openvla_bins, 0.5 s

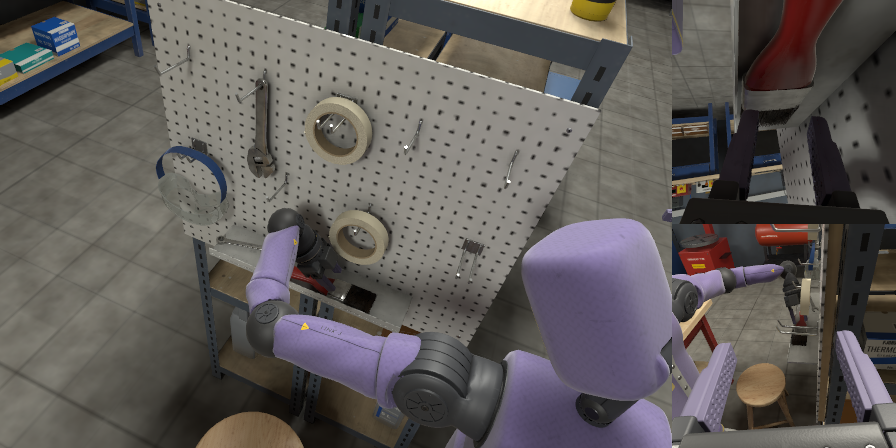R 489 16 691, -97 -20 15, 24 -69 68, 68. L -7 109 994, 47 60 65, 30 -80 52, 33. Camera 824, 11 -70 -70

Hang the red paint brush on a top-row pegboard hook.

128 128 128 128 128 128 255 115 127 129 123 119 141 112
